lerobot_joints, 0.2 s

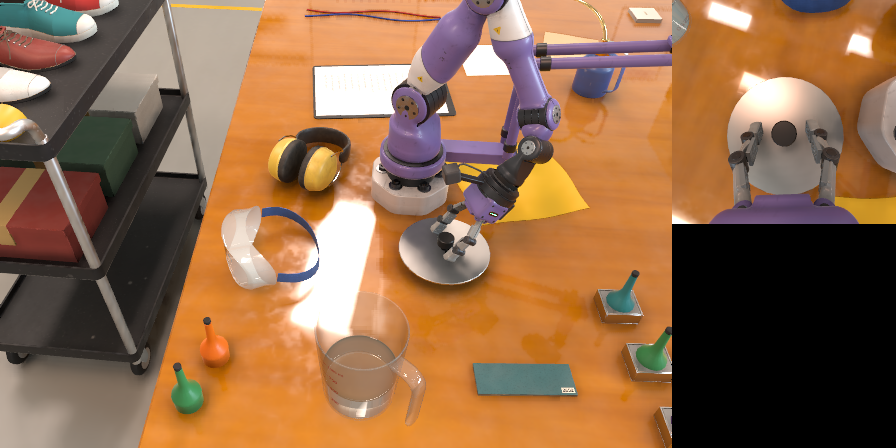R joints -59 17 137 37 44 -71, 175 59 45, 18 -55 -82, -95 -31 0, 52. Camera 874 -54 762, -71 -7 -70, -10 100 0
{"j1.pos": -59.3, "j2.pos": 17.5, "j3.pos": 136.7, "j4.pos": 37.0, "j5.pos": 44.3, "j6.pos": -71.0, "grip.pos": 64}

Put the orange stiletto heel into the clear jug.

{"j1.pos": -60.4, "j2.pos": 15.5, "j3.pos": 136.3, "j4.pos": 38.2, "j5.pos": 46.5, "j6.pos": -72.5, "grip.pos": 64}
